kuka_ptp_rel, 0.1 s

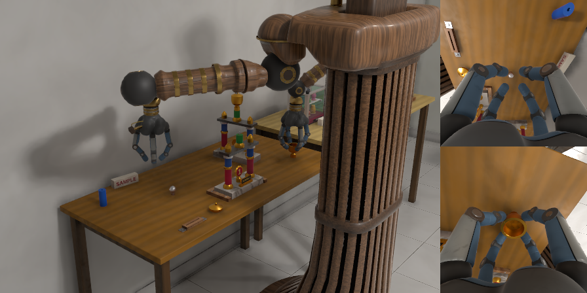R joints 75 94 -131 122 68 -54 -98, 459 -432 790, 0 0 -100, -87 49 0, 53, tips 0 -36 179, 37 0 179, -1 37 179, -37 0 178. L joints 61 88 -105 111 82 -76 -79, 623 323 919, 0 0 -100, 64 77 0, 40, tips 0 30 179, 29 0 178, 0 -30 178, -30 0 179. Torso joints 353. Base. Camera -878 1619 1713, 62 -70 -36, -75 -66 -1

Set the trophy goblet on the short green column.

R: PTP_REL {A1 -0.09, A2 1.73, A3 1.17, A4 1.71, A5 1.40, A6 -0.43, A7 -1.48}
R: GRIP(38.4)
L: GRIP(40.5)
